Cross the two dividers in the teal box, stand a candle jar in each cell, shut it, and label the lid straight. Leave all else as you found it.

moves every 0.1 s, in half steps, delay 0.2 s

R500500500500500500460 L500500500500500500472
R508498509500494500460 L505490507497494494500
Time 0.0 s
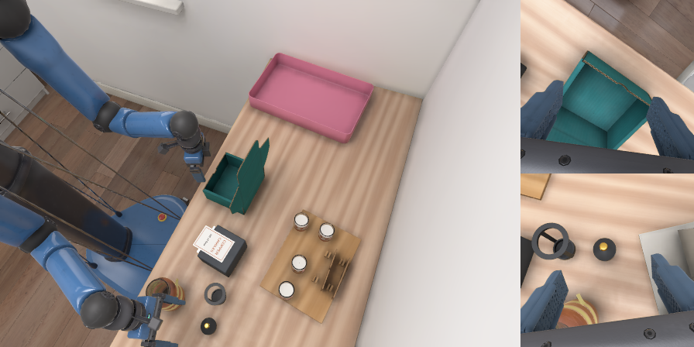C562 R429742267553584492492496400094e337708320 L439738385500600500502500600094e368705414

R520494521500484502460 L513476516492484487500
R539490536500472502500 L523458528484472478500
R557488547500460502460 L536442542478460467500
R571486545501454504460 L543432551475452462500
R581484537501450504471 L544426555473448460500
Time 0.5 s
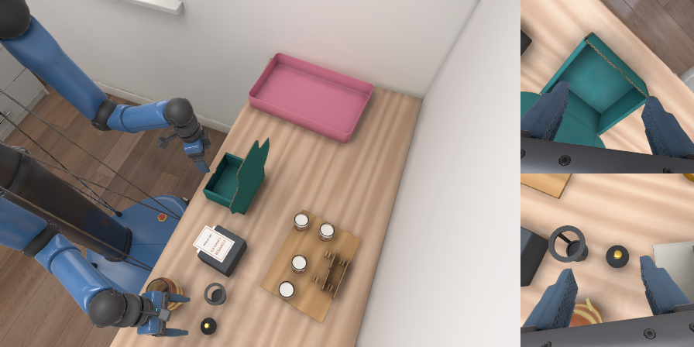C562 R438741274552585503512496401057e342708316 L444729391518598491482513598068e364706417

R586486526501450504500 L544426553473450460500
R586488515501450504500 L543428551475454462500
R587488509501450504500 L534440545480462469500
R587490501501450504500 L524458532486472478500
R584490495501452504500 L513476518492484487500
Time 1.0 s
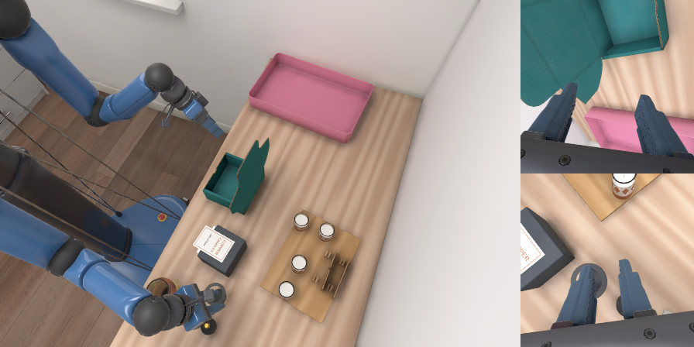C562 R461737281541587526557497418028e368704302 L455710405556581485453546575066e357708422

R578490493501456504500 L505492505497494494500
R562492493500466502500
R540496495500476502500
R520498499498486502500
hold
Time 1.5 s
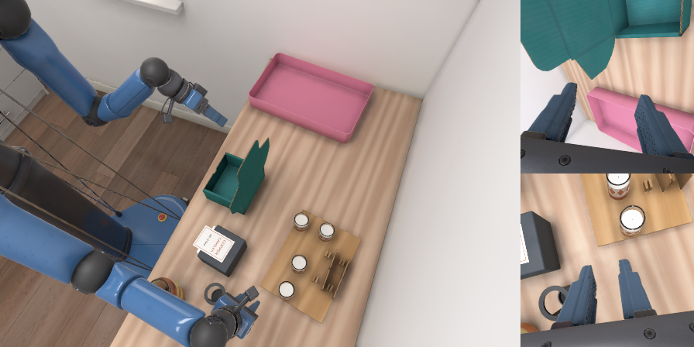C562 R481736279526588540583500445028e393689291 L457707407562577487450552569066e355708422

R500498500500500498500
hold
L500498500
B502500501
B506500502
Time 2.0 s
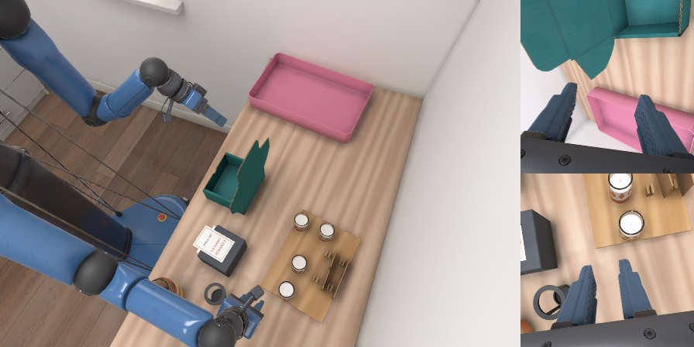C562 R481735279525588540585500447028e395688291 L457707407562577487450552570066e355708422

B511500504
B516500507
B521500509
B526500510
B529501511
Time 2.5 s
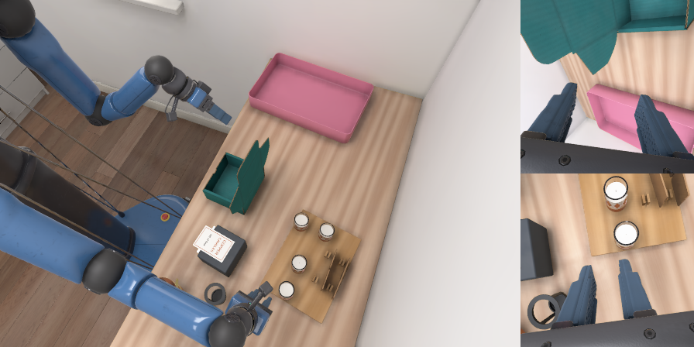C562 R490735283525588540586500448028e403688292 L462707410563577488449552569066e361708423

B531501513
B532501514
B533500514
B533500513
B532500513
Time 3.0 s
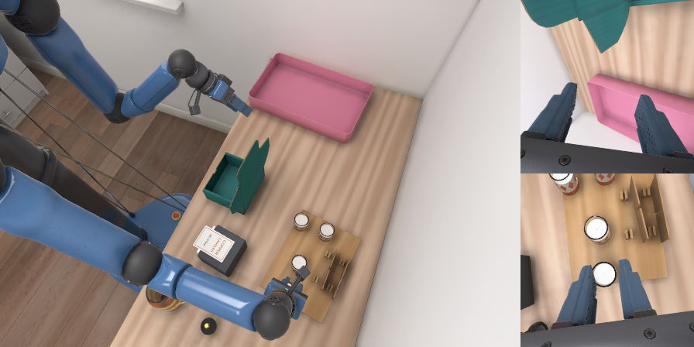C562 R512735291522588541588500453028e425688296 L478707417563577491446552566066e376708425

B530501513
B528501512
B524500510
B519500508
B515500506
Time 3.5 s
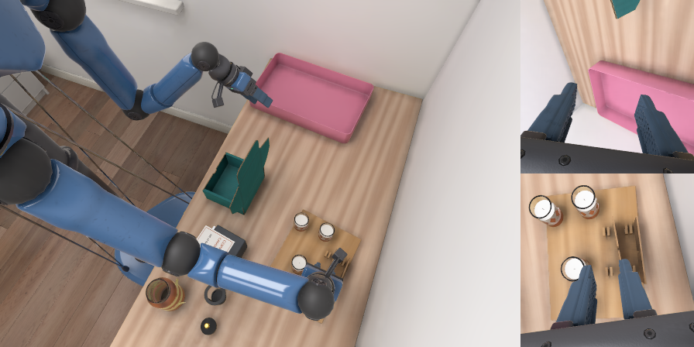C562 R532735300520588542590500457028e444688301 L493707425563577494442552563066e390708427

B510500504
hold
hold
hold
L496498501
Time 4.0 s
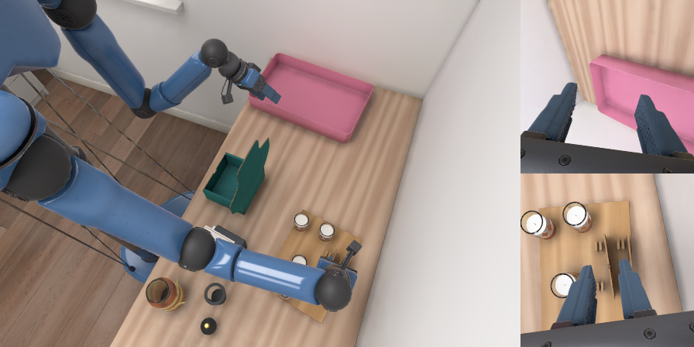C562 R538736303520588543591500458028e450688303 L496707427563577495442552563066e394708428

hold
hold
hold
R500508500e500508500 L500508500e500508500
R498522500e500524500 L498522500e500524500
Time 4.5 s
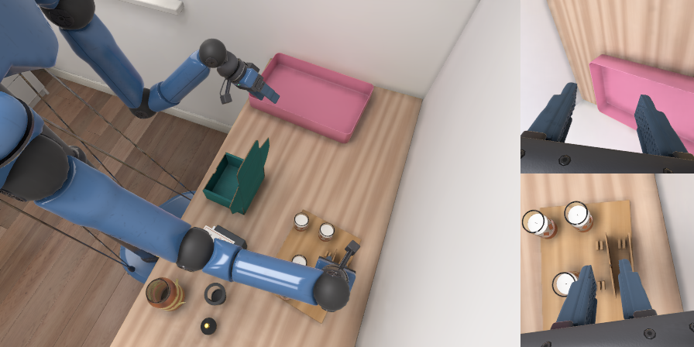C562 R537735303520588543591500458028e450688303 L496707427563577495442552563066e393708428

R498536500e500538500 L498536500e500536500
R500542500e500542500 L500544500e498542500
R500542500e500542500 L500544500e498542500
R500534500e500540500 L500534500e504540499
R500520500e500524500 L500518500e504524499
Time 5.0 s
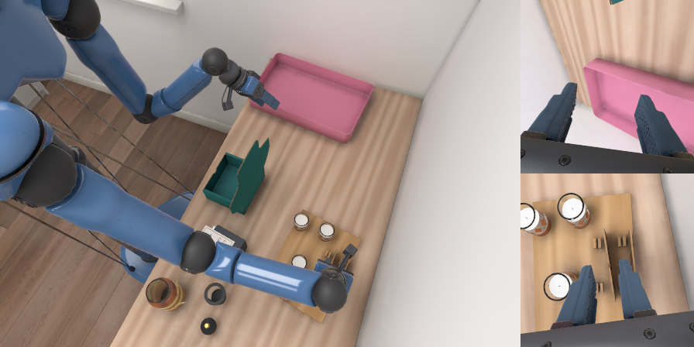C562 R537745303520588543591500458028e450698303 L496717427563577495442552563066e393717428

hold
hold
hold
hold
R500502500
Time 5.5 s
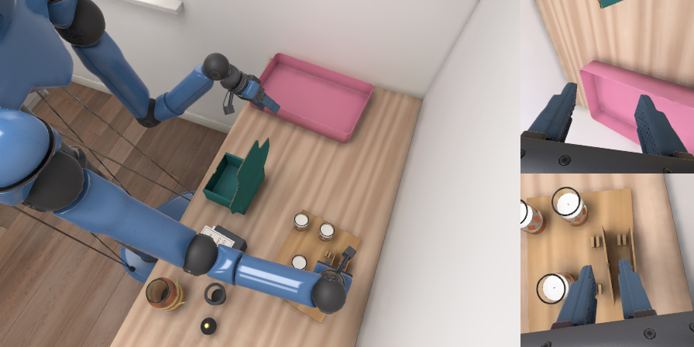C562 R537748303520588543591500458028e450701303 L496719427563577495442552563066e393720428

R498516498
R495532497
R493550495500502500500
R493560495
R493558497
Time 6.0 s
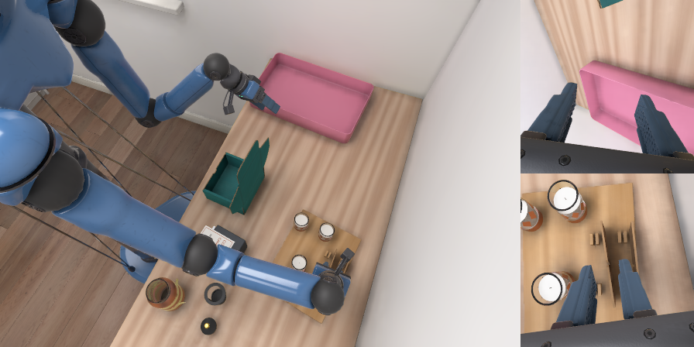C562 R536755302520588543591500458028e449701303 L496719427563577495442552563066e393720428

R496550499
R498540500
R500530500
R500516500
hold
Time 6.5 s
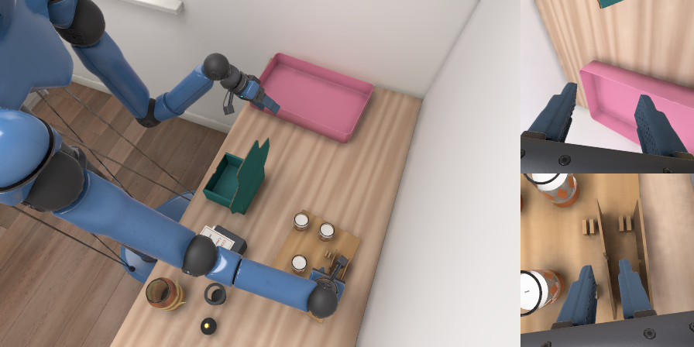C562 R535768302520588543590500457028e449701302 L496719427563577495442552563066e393720428

hold
R500498500500500500472
hold
hold
hold
hold
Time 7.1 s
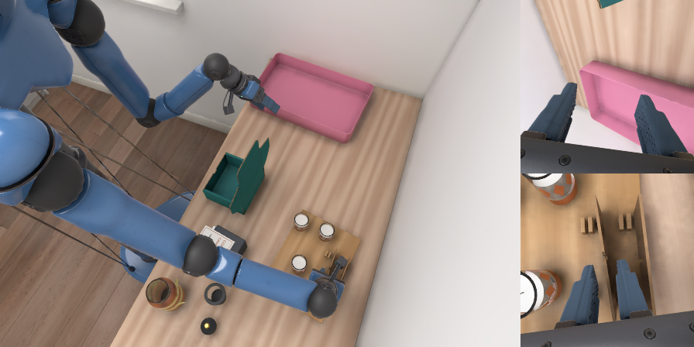C562 R536768302520588543590500457009e449701302 L496719427563577495442552563066e393720428

hold
hold
hold
R500476500
R498452502 L500500498
R487432517504504499500 L505504495494500503500
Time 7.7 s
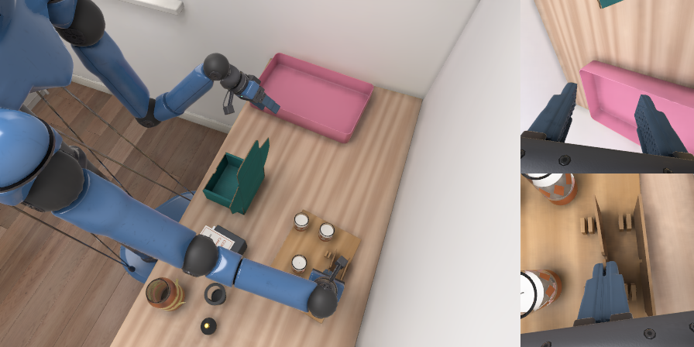C562 R536766302520588543590500457002e449701302 L496719427563577495442552563066e393720428

R473418531510508496500 L512508490489498504500
R463414545513510494500 L520512486485498507500
R457416554515508491500 L523516482481498509500
R456416561515506491500 L527516481481496509500
R456418561513506492500 L527516481481496509500
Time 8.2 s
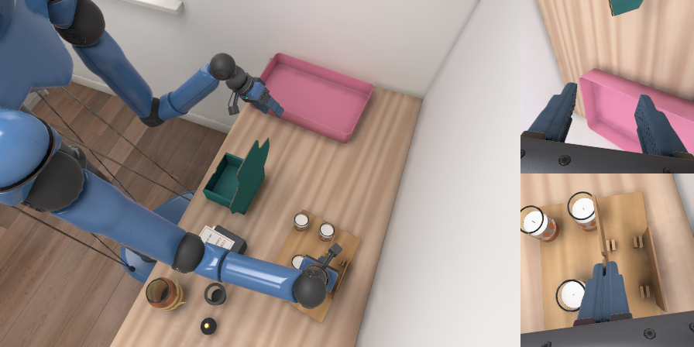C562 R528744311528583547587499451002e437710307 L500722423559579487438555556066e399720428

R458422560511504492500 L525516479481498509500
R458424560513500492500 L523516482482498511500
R454424565515498491500 L525516481482496511500
R453422567515498493500 L525516479484496511500
R453422567519498495500 L523516480484496511500
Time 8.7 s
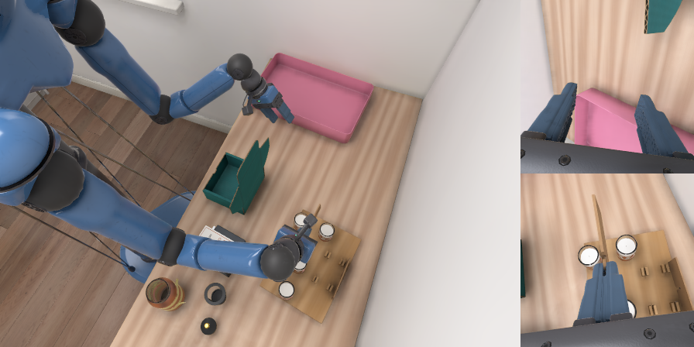C562 R516722328536575555585497448002e426715313 L508727418552582474430558543066e407718429

R453426569522496496500 L523516482484496511500
R451428569524494500500 L524516484486496511500
R450428572529492501500 L523514482486496511500
R444430575531490505500 L523514480486496511500
R440434577530490507500 L521516480486496513500
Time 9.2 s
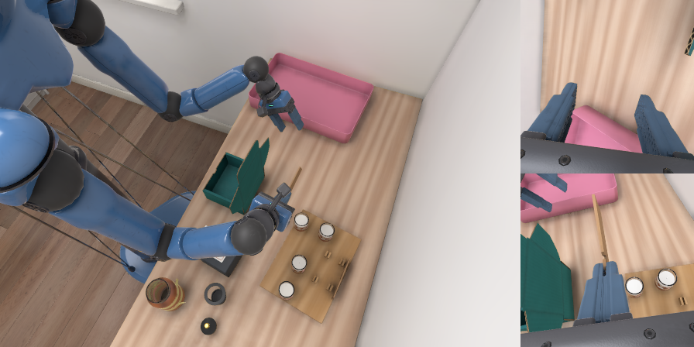C562 R502702347536561571587505451002e421717316 L514732413544582464423555532066e415715430

R434442578528488511500 L521516480484496513500
R431450579525484514500 L521516480484496513500
R427466580519482517500 L521516478484496515500
R422484579512482520500 L520516474485496517500
R422506575501482518500 L518518473485494517500
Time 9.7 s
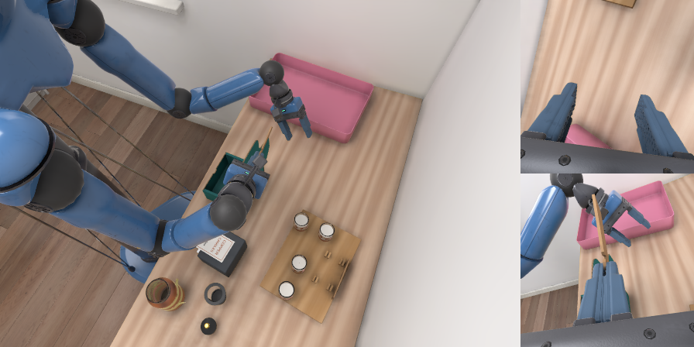C562 R483688368520546586590525466002e417718320 L521737407535581453415548521066e423711430

R423530568493484516500 L516516473485494517500
R423552560482486511500 L514514473487494519500
R428570551472486505500 L511514472487494519500
R438582539469490499500 L509514472487496519500
R448590529467494496500 L507514472487496519500
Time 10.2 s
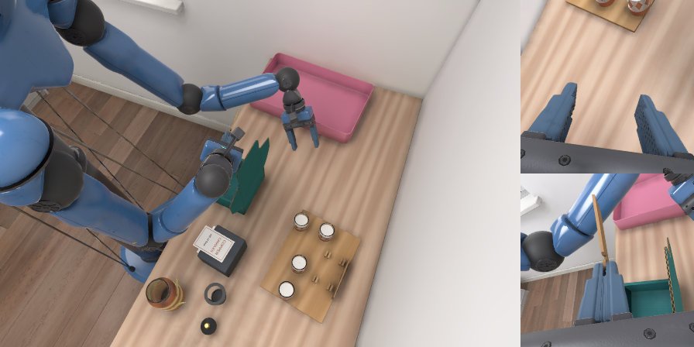C562 R462698386502558582591533475002e406720324 L525741399523579443407535510066e432706429

R458596517466496492500 L503514471489494518500
R467600508466500490500 L501514471491494518500
R479604496467506487500 L501514469489494518500
R493608483469508485500 L499514470489494520500
R511602468473512486500 L499514470491494518500
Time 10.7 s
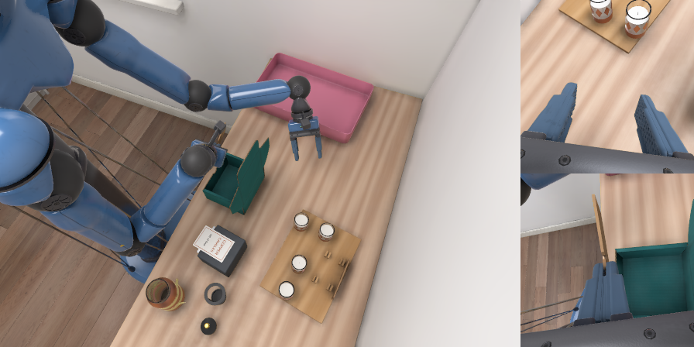C562 R452725390506580559593516468002e391721318 L526746391512575435402518502066e439702428

R523590459478516488500 L497514472493494516500
R522562466484514493500 L497508480496496511500
R516534477493510495500 L496504489497498507500
R508514488
R502504498
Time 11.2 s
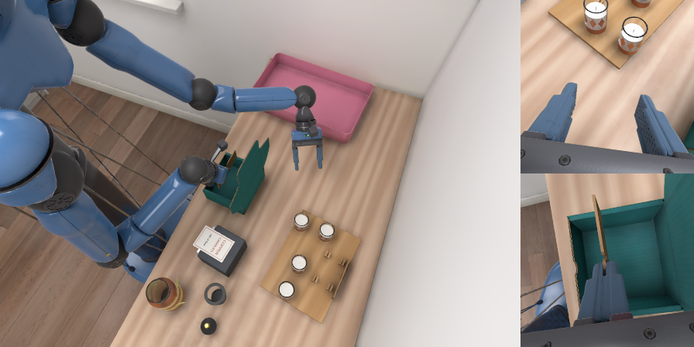C562 R456746382520588542590501456002e383720312 L526749384505572431400505497066e443699427

L500498502500500500500
hold
L500500500
hold
R500498500
L498500500
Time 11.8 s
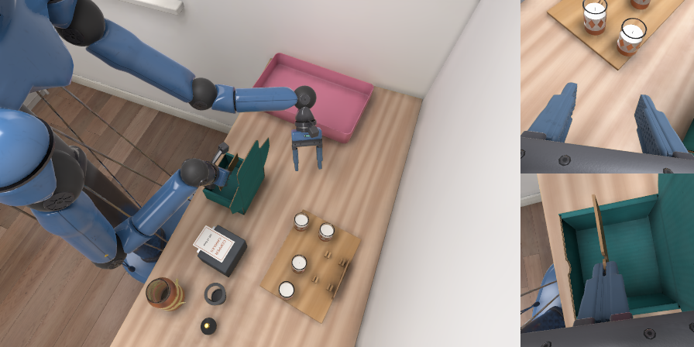C562 R456747381520588542590501455002e383720312 L526749384505572431400504497066e443699427

R498498500
hold
hold
hold
R513512494
R522530488
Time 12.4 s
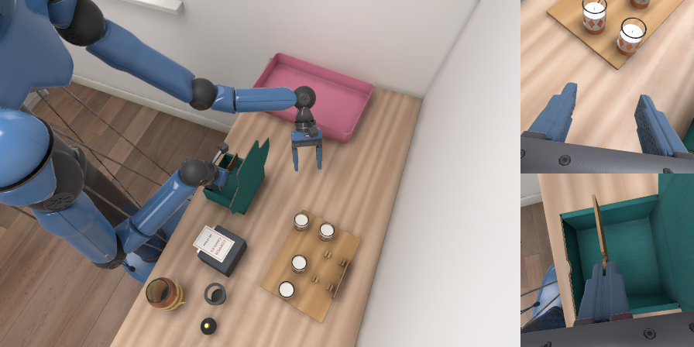C562 R456747381520588542590501455002e383719311 L525749384505572431400504497066e443699427

R517554491498500498500
R508572497
R502572500
R500562498
R498546498
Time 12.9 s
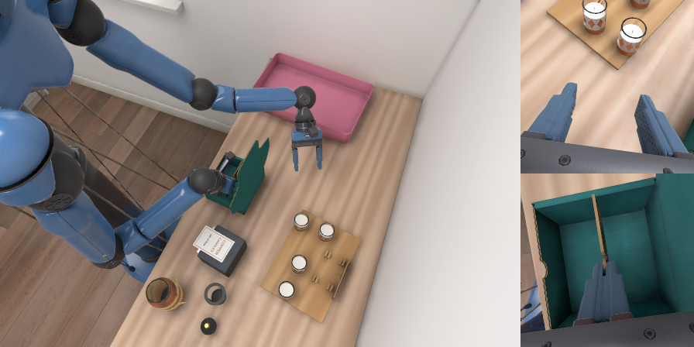C562 R460762380521589541590500456002e382719311 L525749384505572431400504497066e443699427

R498528500500500500510
R500512500500500500506
hold
hold
hold
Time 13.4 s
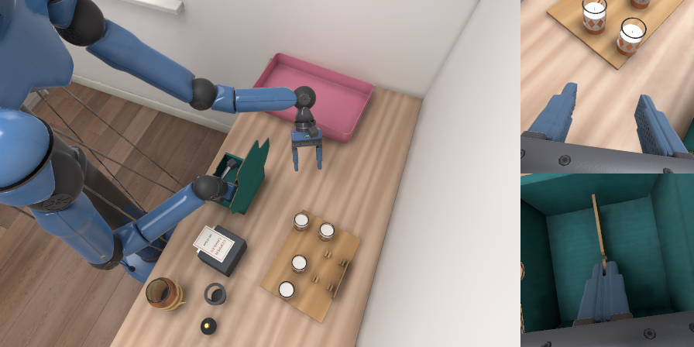C562 R460769379521589541590500456002e381719311 L525749384505572431400504497066e443699427

hold
R500498500500500500511
hold
R500500500
hold
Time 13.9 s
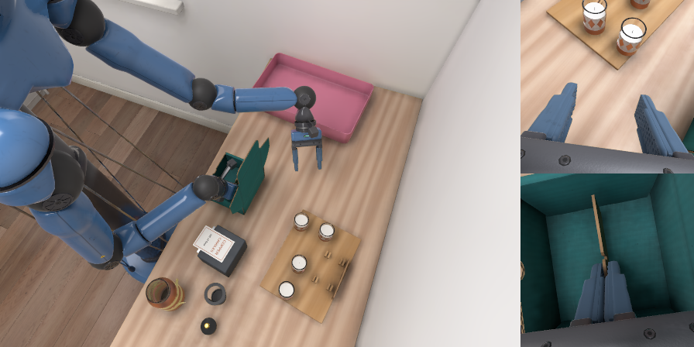C562 R460769379521589541590500456005e381719311 L525749384505572431400504497066e443699427

hold
hold
hold
hold
R500500500500500500495
hold
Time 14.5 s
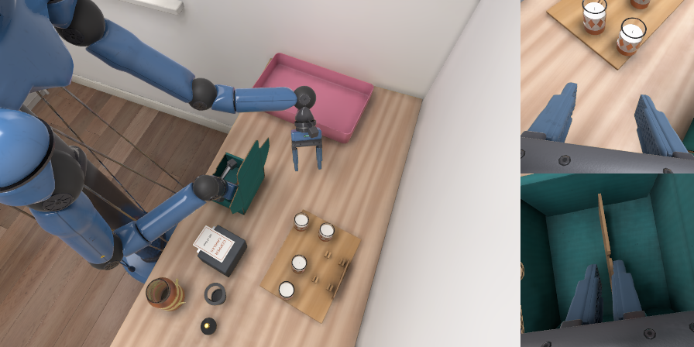C562 R460769379521589541590500456016e381719311 L525749384505572431400504497066e443699427

hold
hold
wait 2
R500498500500500500497
hold
hold
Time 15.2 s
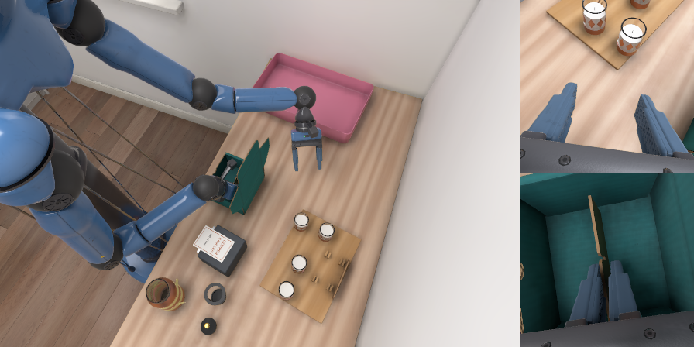C562 R460769379521589541590500456006e381719311 L525749384505572431400504497066e443699427

hold
hold
hold
hold
hold
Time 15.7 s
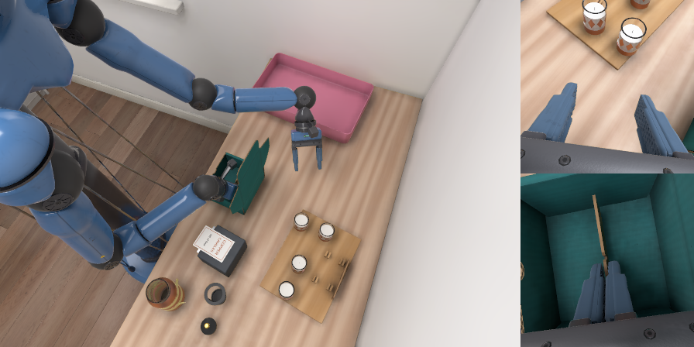C562 R460769379521589541590500456006e381719311 L525749384505572431400504497066e443699427

R500500500500500500514
hold
hold
hold
hold
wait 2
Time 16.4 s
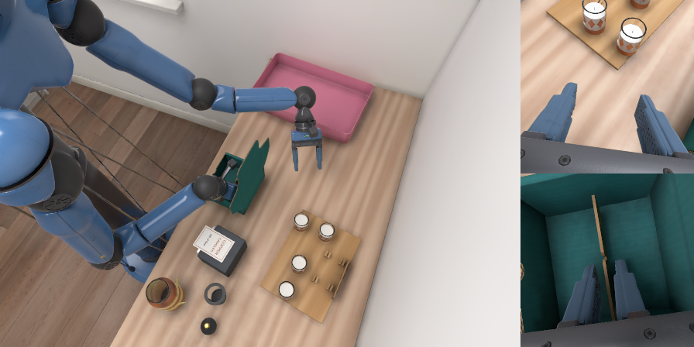C562 R460769379521589541590500456020e381719311 L525749384505572431400504497066e443699427

hold
R500478500
R498454498500502500508
R489438484500506498500
R480436465495510497500
R469454438494516499500
R461474415492520503500
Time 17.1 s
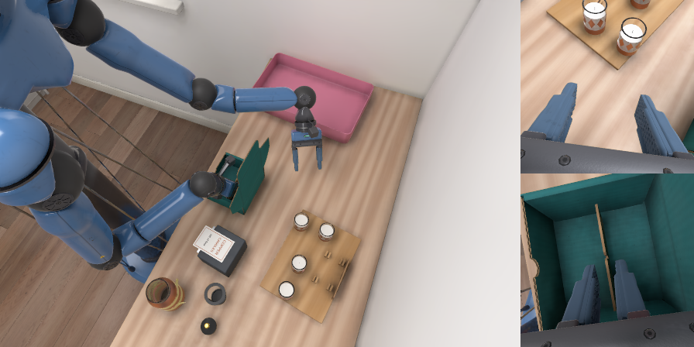C562 R458758377523589540588498453028e378718309 L525749385505572431400504497066e443699427

R464484401493524509500
R478488394496526513500
R500490396498526513500
R526492404500524510500 L500500500
R554494415501518506500
